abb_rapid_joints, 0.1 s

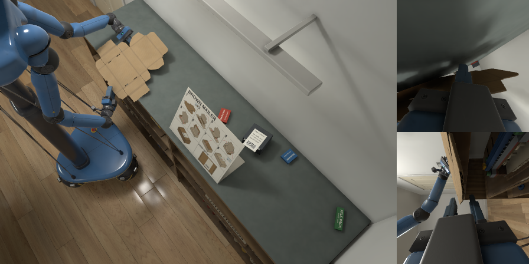R joints 11 -24 68 111 -71 -58, 302 -59 -16, 63 77 1, 12 -9 -99, 32. L joints 9 24 49 62 -79 35, 593 102 31, 19 -85 -50, 80 -16 58, 0. Torso joints 788. Base. Camera 80 -1269 1574, 26 37 -89, 79 -61 -2
T_ROB_R: MoveAbsJ [11.2,-23.9,68.3,111.2,-71.0,-58.1], vmax, fine, tool0;
T_ROB_R: g_MoveTo 31.9;
T_ROB_L: MoveAbsJ [9.0,24.4,49.3,61.9,-79.1,35.5], vmax, fine, tool0;
T_ROB_L: g_MoveTo 0.0;
Set_torso [788.0];
Set_base [0.0,0.0,0.0];

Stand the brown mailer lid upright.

T_ROB_R: MoveAbsJ [2.3,-30.3,77.3,117.1,-59.0,-56.4], vmax, fine, tool0;
T_ROB_R: g_MoveTo 17.9;
T_ROB_L: MoveAbsJ [9.0,24.3,49.4,61.9,-79.1,35.6], vmax, fine, tool0;
T_ROB_L: g_MoveTo 0.3;
